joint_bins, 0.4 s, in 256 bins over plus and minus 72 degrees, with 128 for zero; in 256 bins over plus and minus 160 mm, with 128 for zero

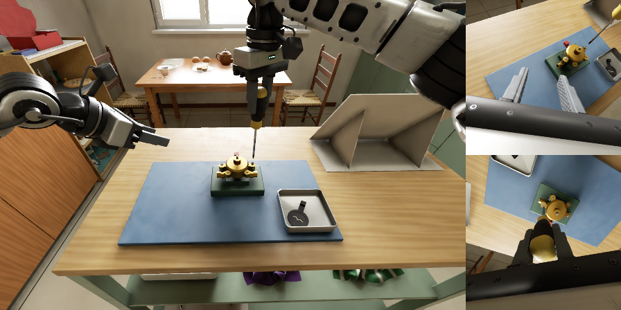R joints 103 20 -84 68 -83 104 -162, 525 -106 281, 0 0 -100, -53 85 0, 29. L joints 89 60 -86 115 -97 46 11, 504 133 225, 50 -55 -67, -73 -68 0, 48. Torso joints 455. Base. Head -6 40. Camera 125 -8 478, 76 -8 -65, -10 -100 0

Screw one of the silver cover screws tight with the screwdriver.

127 128 128 129 127 127 123 44 128 128 128 128 128 128 128 112 128 128 128 128 128 128
